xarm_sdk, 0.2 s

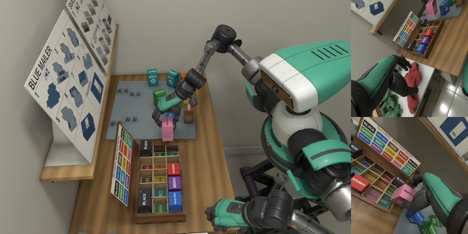R 485 -179 202, 2 0 -100, 100 -6 2, 39, tips 15 20 124, 24 74 125, 6 74 125, -10 42 56, -22 41 51. L 377 296 243, 0 0 -100, -77 64 0, 60, tips 15 -9 125, 24 -84 126, 6 -84 125, -10 -40 66, -21 -39 59. Base. Camera 570 683 1026, -10 -73 -68, -99 14 -1
right.set_servo_cartesian([485.4, -178.8, 201.6, 179.1, -0.3, 86.6])
right.set_gripper_position(346)
right.move_thumb(15.3, 20.1, 124.2)
right.move_index(24.0, 74.1, 125.3)
right.move_middle(6.1, 74.3, 125.1)
right.move_ring(-10.0, 42.2, 56.2)
right.move_little(-21.8, 41.4, 51.1)
left.set_servo_cartesian([376.6, 296.2, 243.0, 179.8, 0.1, -129.9])
left.set_gripper_position(530)
left.move_thumb(15.3, -9.1, 124.6)
left.move_index(24.0, -84.1, 125.5)
left.move_middle(6.4, -83.8, 125.3)
left.move_ring(-10.0, -40.2, 66.0)
left.move_little(-21.3, -38.8, 59.2)
base.move(0.0, 0.0, 0.0)

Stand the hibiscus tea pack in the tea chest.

right.set_servo_cartesian([481.4, -123.4, 198.2, 179.3, -0.6, 84.8])
right.set_gripper_position(217)
right.move_thumb(16.1, 30.5, 122.4)
right.move_index(23.5, 68.5, 124.5)
right.move_middle(6.6, 68.8, 123.5)
right.move_ring(-10.0, 43.2, 55.2)
right.move_little(-21.4, 41.4, 51.1)
left.set_servo_cartesian([376.3, 296.8, 243.1, 179.9, 0.0, -130.0])
left.set_gripper_position(531)
left.move_thumb(15.1, -9.2, 124.6)
left.move_index(24.0, -83.9, 125.6)
left.move_middle(6.4, -83.1, 125.3)
left.move_ring(-10.2, -40.1, 65.2)
left.move_little(-21.1, -38.7, 59.1)
base.move(-0.1, 0.0, 0.0)
